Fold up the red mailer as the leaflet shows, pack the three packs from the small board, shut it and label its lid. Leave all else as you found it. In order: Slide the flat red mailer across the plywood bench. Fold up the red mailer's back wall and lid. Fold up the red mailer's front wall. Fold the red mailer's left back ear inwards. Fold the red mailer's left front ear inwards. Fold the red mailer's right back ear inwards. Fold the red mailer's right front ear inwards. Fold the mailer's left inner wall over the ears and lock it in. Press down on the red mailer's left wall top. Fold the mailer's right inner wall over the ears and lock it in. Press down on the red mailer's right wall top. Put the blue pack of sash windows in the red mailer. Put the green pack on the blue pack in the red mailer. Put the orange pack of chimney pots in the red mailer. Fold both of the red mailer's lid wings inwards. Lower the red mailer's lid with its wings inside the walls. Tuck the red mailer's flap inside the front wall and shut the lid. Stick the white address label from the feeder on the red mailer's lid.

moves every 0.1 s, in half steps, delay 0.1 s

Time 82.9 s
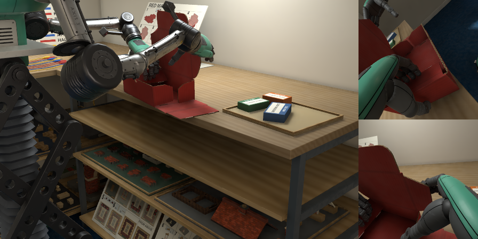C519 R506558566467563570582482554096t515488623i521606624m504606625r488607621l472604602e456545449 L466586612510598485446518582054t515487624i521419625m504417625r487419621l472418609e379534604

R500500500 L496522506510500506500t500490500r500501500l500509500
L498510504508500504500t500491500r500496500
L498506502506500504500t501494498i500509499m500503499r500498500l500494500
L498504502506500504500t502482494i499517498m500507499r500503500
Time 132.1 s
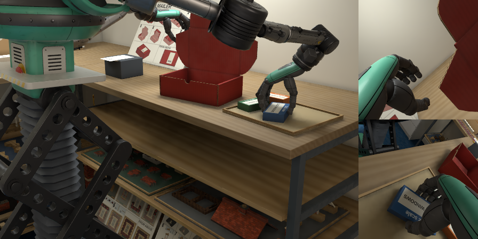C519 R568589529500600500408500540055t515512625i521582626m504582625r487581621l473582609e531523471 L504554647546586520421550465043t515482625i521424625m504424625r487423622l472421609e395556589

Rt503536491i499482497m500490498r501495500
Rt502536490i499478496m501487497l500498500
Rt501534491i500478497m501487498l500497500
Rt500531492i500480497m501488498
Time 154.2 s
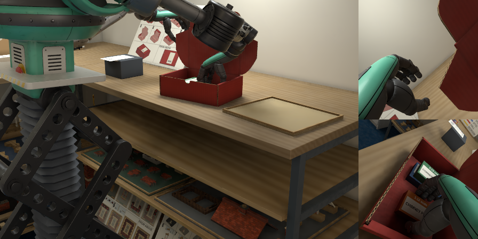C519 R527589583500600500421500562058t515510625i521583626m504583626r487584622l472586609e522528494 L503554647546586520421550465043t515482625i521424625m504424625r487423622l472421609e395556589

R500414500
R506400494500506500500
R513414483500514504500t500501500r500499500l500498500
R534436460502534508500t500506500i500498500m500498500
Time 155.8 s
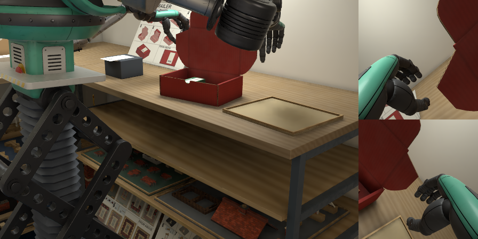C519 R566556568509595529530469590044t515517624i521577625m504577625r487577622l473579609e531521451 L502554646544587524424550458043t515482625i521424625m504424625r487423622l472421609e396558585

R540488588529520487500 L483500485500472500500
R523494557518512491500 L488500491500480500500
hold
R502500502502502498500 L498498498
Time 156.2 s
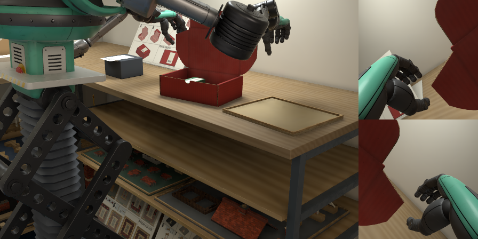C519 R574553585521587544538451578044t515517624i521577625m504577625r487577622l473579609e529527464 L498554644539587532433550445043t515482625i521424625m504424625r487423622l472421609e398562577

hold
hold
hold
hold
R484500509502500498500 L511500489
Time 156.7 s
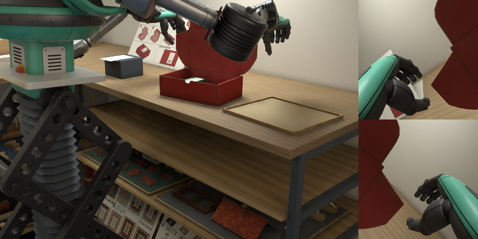C519 R574553585522587545538450578044t515517624i521577625m504577625r487577622l473579609e529528464 L498554643538587532433550445043t515482625i521424625m504424625r487423622l472421609e398562576

R467500516 L519500477502498498500e504502494
R463502516502500498500 L519500473504494496500e500504490
R471500513502500498500 L511500473506490494500e499506484
R484500509502500498500 L501500474508480492500e493510476
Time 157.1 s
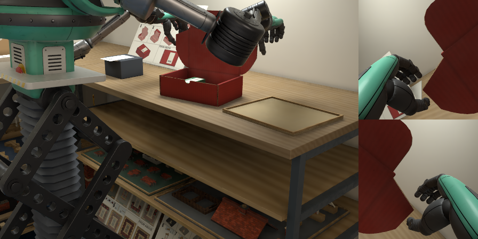C519 R569553587523586546538448577044t515517624i521577625m504577625r487577622l473579609e527530465 L501554640539586534435552444043t515482625i521424625m504424625r487423622l472421609e399563575

L491500474508470490500e491512470
R496500502 L483500471511462489500e492512464
L480502467512458491500e496510464
L482504459510460491500e502508466
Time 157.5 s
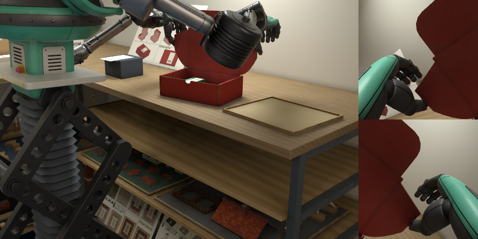C519 R567553589524585547537447577044t513517624i521577625m504577625r487577622l473579609e527532465 L499554635536580547451559436043t512482624i521424625m504424625r487423622l472421609e397565569

Rt503501500 L490504453508466492500t505502500e507506474
Rt505501501 L507504448506478496500t506502500e512500497
R498500502 L525502445502490498500t509503500e517494519
R496500504t509501501 L541504450t511503501e527490525
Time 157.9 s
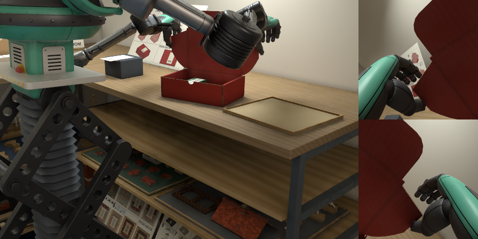C519 R568553588524585547537448577045t509517624i521577625m504577625r487577622l473579609e527532465 L496554627527575560470566432042t508481624i521424625m504424625r487423622l472421609e397566565

R496500502t511502501 L544504462498502502500t513502501e531488526
Rt510502500 L522500491494520506500t510502501e494488540
R500500500 L499492518490544509500t506501500
L486486531488556509500t503500500
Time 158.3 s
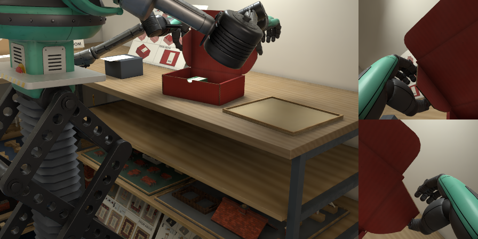C519 R568553588524585547537447577044t516518625i521577625m504577625r487577622l473579609e527531465 L504554619529576558466565432045t518484624i521424625m504424625r487423622l472421609e400564571

R496498502500500500500 L490484532488552509500t501499500
Rt501500500 L514486533492536506500t500498500
R502500498 L538492534496518502500t499498500
Rt499499500 L549496520t498498500
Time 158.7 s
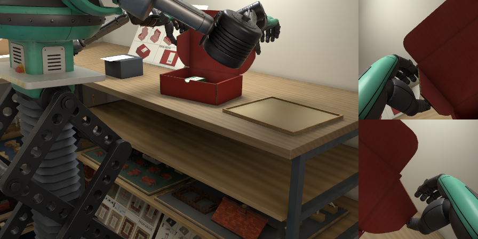C519 R567553589524585547537447577043t519518625i521577625m504577625r487577622l473579609e527531465 L503552625541582540440557444046t520485624i521424625m504424625r487423622l472421609e390558585

Rt499499500 L546498504t498498500
Rt499500500 L528498495t498498500
Lt499498500
Lt499498500
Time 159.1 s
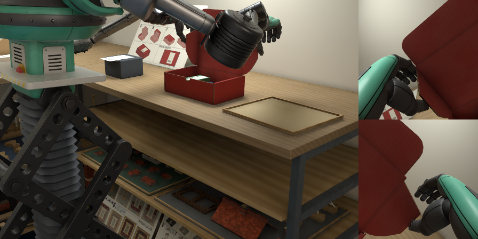C519 R568553588523585547537448577046t513516624i521577625m504577625r487577622l473579609e527531465 L512552628541583538438556445044t516483624i520424625m504424625r487423622l472421609e397557587

Rt505502500
hold
Rt506503500 Li502500501
L498500500t501500500
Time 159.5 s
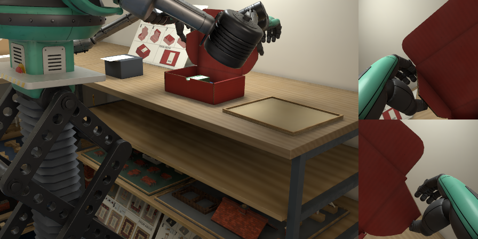C519 R568553588523585547537448577046t512516624i521577625m504577625r487577622l473579609e527531465 L512552628542583538439556445043t514482624i520424625m504424625r487423622l472421609e397557587

Rt507503500 L483500515
Rt507503500 L468500534i502501500e465488522
L472500547500504500500
L490500550500510502500t502500500i499500499
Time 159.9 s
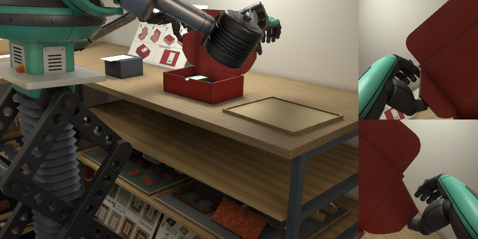C519 R568553588523585547537447577043t518518624i521577625m504577625r487577622l473579609e527531465 L508552633542583538438556445043t514482624i522424626m504424625r487423622l472421609e394556589

Rt501501500 L520500547498520504500
Rt500501500 L546500538496524502500t501500500
L554500511498518500500t499500500
Rt499500500 L549500482500510500500
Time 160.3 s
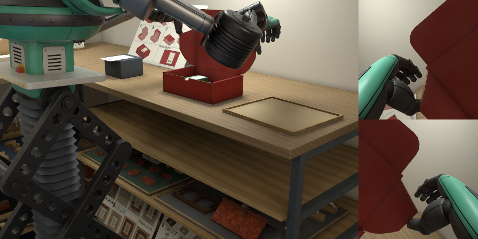C519 R568553588523585547537447577043t518519624i521577625m504577625r487577622l473579609e527531465 L514552642545584530430554453043t516482624i521424625m504424625r487423622l472421609e394549597

Rt498499500 L542498464
Rt497499500 L534498464500500500500t500501500
Rt498499500 L519500475
L509500488
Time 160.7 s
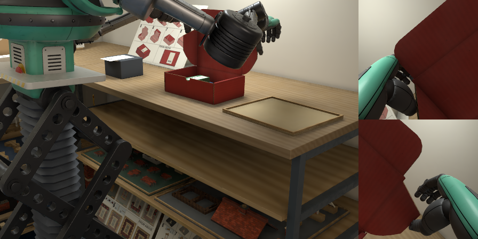C519 R568553588524585547537448577045t512517624i521577625m504577625r487577622l473579609e527531465 L522552636546584529429554455044t514483624i521424625m504424625r487423622l472421609e401549596

Rt504501500 Lt501500500
hold
R498500502500502500500t506502501 Lt502500500
R502500496502514500500 L504502494
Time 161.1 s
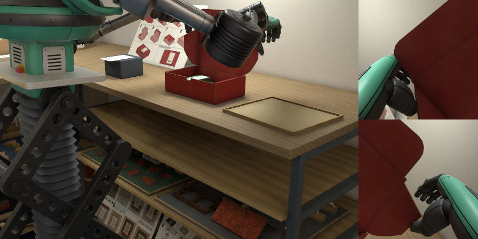C519 R568553588524585547537448577046t511516624i521577625m504577625r487577622l473579609e527531465 L522552635547584528429554455044t514483624i521424625m504424625r487423622l472421609e402550596

R504500492502526498500t507502501
R498500492504532496500t507503500 L504502494
R490498494508532496500 L504502494
R480500491510532494500t506502500
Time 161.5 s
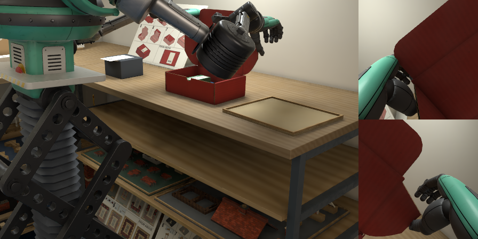C519 R569553586533584543549446568044t513517624i521577625m504577625r487577622l473579609e523537466 L522552635547584528429554455044t515483624i521424625m504424625r487423622l472421609e402550596

R475500489512536491500
R469500484512540491500t508501500e451552518
R465502482512542491500t510501500 Lt501499501
R457504488510538491500t511500500
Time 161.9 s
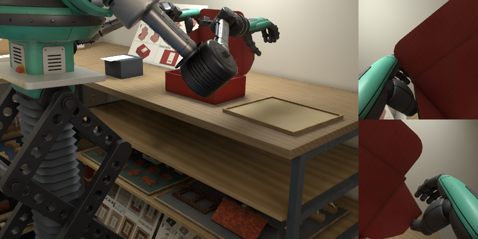C519 R565553581548578539560438550043t511519624i521577625m504577625r487577622l473579610e515547467 L522552635547584528429554455044t515483624i521424625m504424625r487423622l472421609e402550596

R450504496508530492500t511499501
R446504507504520496500t512498501
R449504522502512498500 Lt501499500
R454506534500508498500t507498500
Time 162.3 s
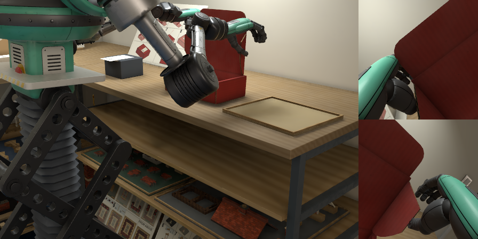C519 R555553580558574533565433536043t519518625i521577625m504577625r487577622l473579610e506554471 L522552635547584528429554455044t515482625i521424625m504424625r487423622l472421609e402550596

R468504534t503498500 L500502500t501500499
R500500506t500498500 L480500505504498498500
R531498474502498502500t499498500e520492469 L461498512504500496500
R542498464504488510500t498499500 L457498514496504496500
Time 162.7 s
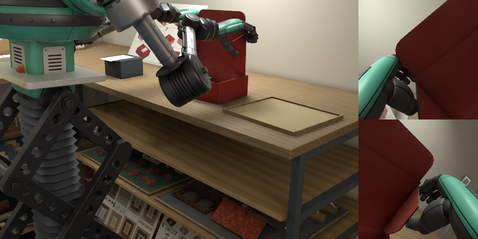C519 R552554584559574532566433534045t521517625i521577625m504577625r487577622l473579610e502556477 L520552636547583529430556456043t516482624i521424625m504424625r487423622l472421609e401550595

R533496472505478518500t497500500 L467498512486508497500
R521494485507468528500t497500500 L478500509474514497500t499501500
R512494495508462536500t496500500 L484498507464520498500
R510494500508458540500t497501500 L486498503460522498500t499500500
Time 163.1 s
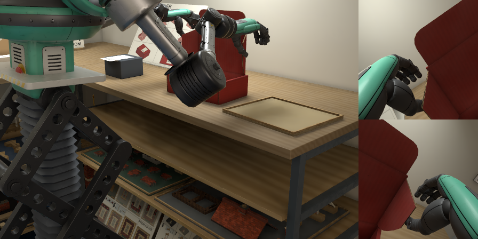C519 R558553579540580544569442544045t518517625i521577626m504577625r487577622l473579610e509552466 L514552637551585515428552454044t516482624i521424625m504424625r487423622l472421609e392548599

R508494500510456543500 L486498503460522498500
R508492500510456541500 L488500503460520498500
R510494500510458541500 L488498503462520496500
R512496501508460540500e532458498 L488500503462520496500
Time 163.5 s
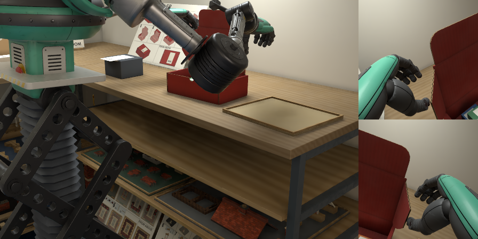C519 R558552580500583556566459562044t515518625i521577626m504577625r487577622l473579610e519543458 L511552637552583482421539452044t515482624i521424625m504424625r487423622l472421609e389540606

R512494503508460540500e511490525 L488502503462520498500
R510496504510458541500e500504548 L490500502460522498500
R508498506510458541500e501500564 L490502502460522498500
R504494506509470528500 L492498502474514497500
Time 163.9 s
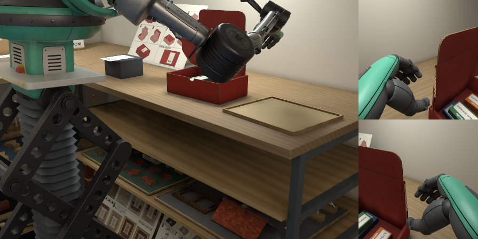C519 R559552580460574554556473578044t515518625i521577626m504577625r487577622l473579610e523538462 L508552636548573452415527456044t515482624i521424625m504424625r487423622l472421609e392539607

hold
L498498498498502500500
hold
hold
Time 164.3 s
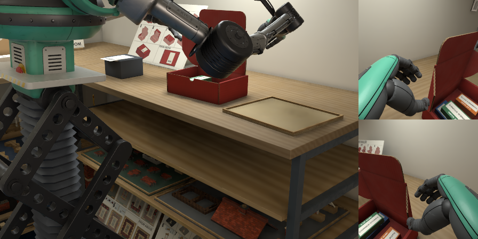C519 R558551581448568552550475583044t515517625i521577626m504577625r487577622l473579610e523537469 L508552636547568444413525458044t515482624i521424625m504424625r487423622l472421609e395539607

hold
R500500500
hold
L500500500
hold
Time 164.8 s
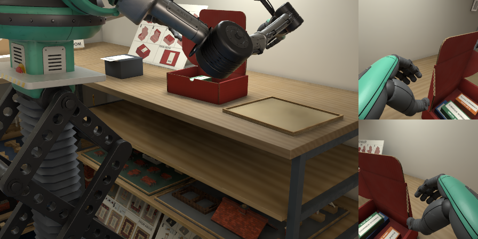C519 R558551581448568552550475583044t515517625i521577626m504577625r487577622l473579610e523537469 L508552636547568444413525458044t515482624i521424625m504424625r487423622l472421609e395539607

hold
R499500516500494500500 L509502484500494500500
R497498530500490500500 L518502469500488500500
R480498537500492500500 L524502461
R468500532 L528500461
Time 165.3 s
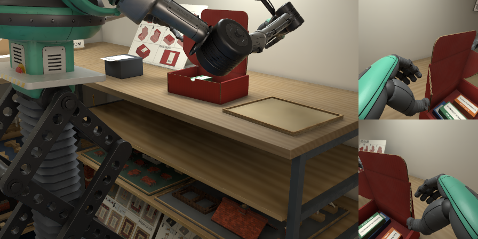C519 R558551584446568550547475585044t515517625i521577626m504577625r487577622l473579610e523536473 L510552633549568446415524454044t515483624i521424625m504424625r487423622l472421609e394540606

R459500528 L528500459
R448504529 L531502449
R461506522i502507501 L524504463t502493500i501499501m500501500
R488502505500498500500i502503501 Lt502497501i500499501m500499500
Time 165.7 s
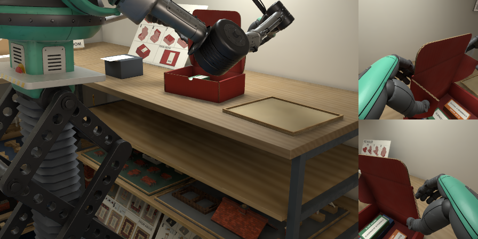C519 R551551590446568550547475585044t515517625i520575625m504577625r487577622l473579610e522538475 L515552625550568446415524453046t513485624i521424625m504424625r487423622l472421609e395541605

Ri501501500 Lt502498500m500499500
Ri500499500
hold
R500498500i499498500 Li500502499
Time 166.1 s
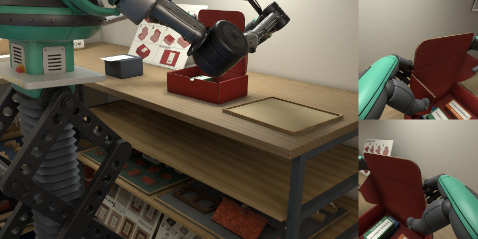C519 R550551590446568549546475585045t515517625i522578626m504577625r487577622l473579610e522538476 L516552624549568446415525453045t515483624i521423626m504424626r487423622l472421609e396542605

hold
Ri500499500 Li501502499
R511500489t500494500i500505500m500505500r500505500l500506500
R528500469
R542500454l500504500 Li500502500
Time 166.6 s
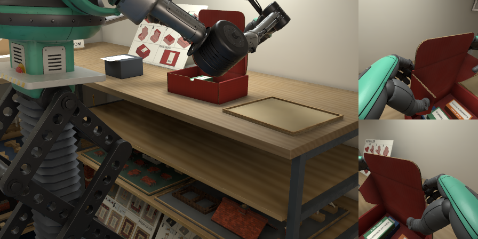C519 R550551590446568549546475585046t515516625i521578626m504578625r487578622l473580610e522538475 L516552624549568446415525453045t515483624i521423625m504423626r487423622l472421609e396542605

R551500444
R552498463t500502500i500499500r500496500l500495500
R548496500502502498500t501512499i500495500m500497500
R522496533t500503500i500498500m500498500r500498500l500500499
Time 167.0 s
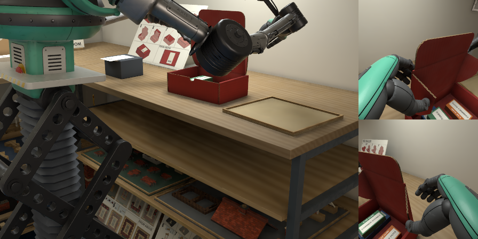C519 R560551580446568549546475585054t515512625i521581626m504581625r487581622l473583610e523536472 L516552624549568446415525453045t515483624i521424625m504423626r487423622l472421609e396542605

R488498543t500501500r500498500l500498500 Lt502498500i499502500
R464500540t500510498i500493499m500496499
R453502528t499500500i500497500m500498500l500498500e494510496
R451500518t501505500i500497500m500498500 Lt500498500
